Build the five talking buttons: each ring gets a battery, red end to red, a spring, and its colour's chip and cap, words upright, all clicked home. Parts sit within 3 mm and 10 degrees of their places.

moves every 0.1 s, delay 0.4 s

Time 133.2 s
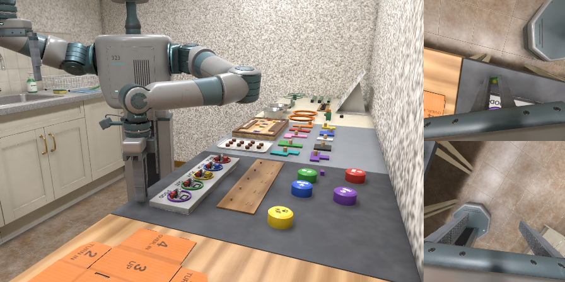C516 R349524496500600500400500501128e275470536 L452598445500600500502500600019e523527492

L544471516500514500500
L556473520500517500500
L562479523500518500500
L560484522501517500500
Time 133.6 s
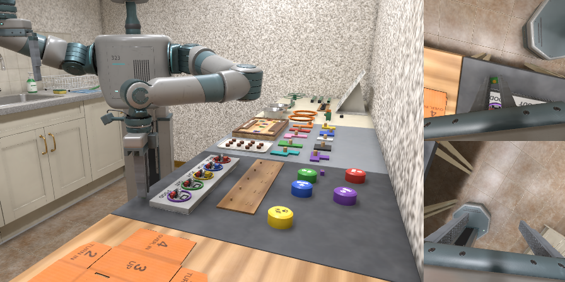C516 R349524496500600500400500501128e275470536 L456593447500600499507501600020e527524493

L553491519501515500500
L543496516501512500500
L530502512500508500500
L519506508500505499500
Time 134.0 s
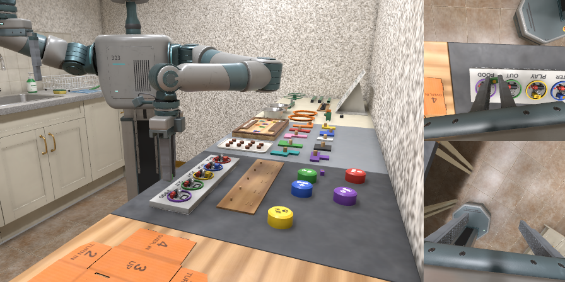C516 R350524497500600500400500501128e275470536 L476585454500600499527501596019e545519504

L509505504
L504503502
hold
hold
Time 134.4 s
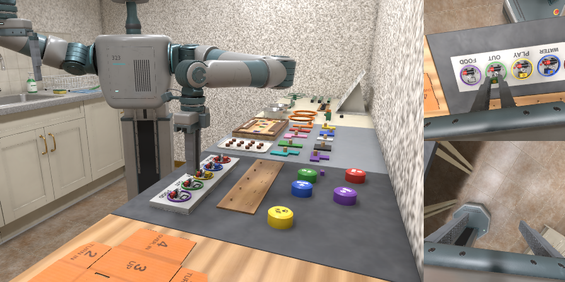C516 R350524497500600500400500501128e275470536 L488585458500600500538501592019e554519512

hold
L499504501
L498510500
L498514500e497505498
L499514500e499503499
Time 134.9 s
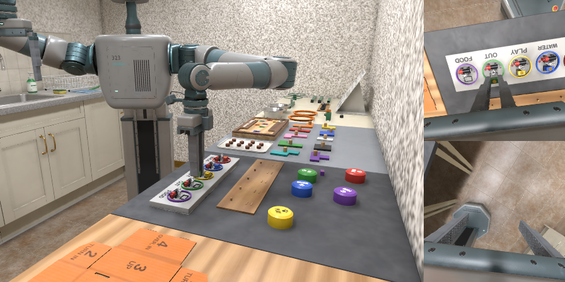C516 R349524496500600500400500501128e275470536 L489586458500600500539500592019e555519512

L500512501e498505499
L500509501e500504500
L500508501e499506500
L500509501e498506499
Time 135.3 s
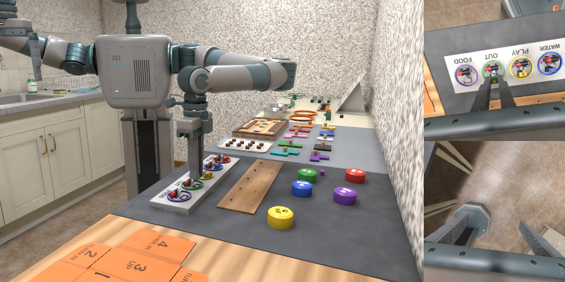C516 R350524496500600500400500501128e275470536 L488589458500600500539500592019e554520512

L500510501e498506499
L500512501
L500513501
hold
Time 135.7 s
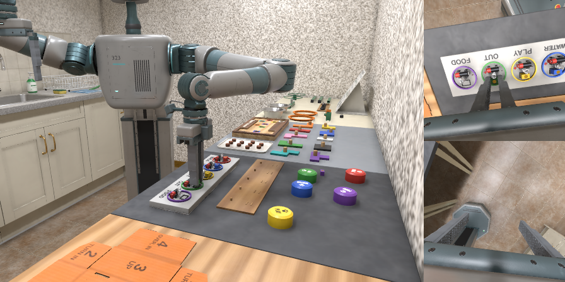C516 R350524496500600500400500501128e276470536 L488593458500600500539500592019e554522512

L500508501
L500504501
L500501501
L500498501
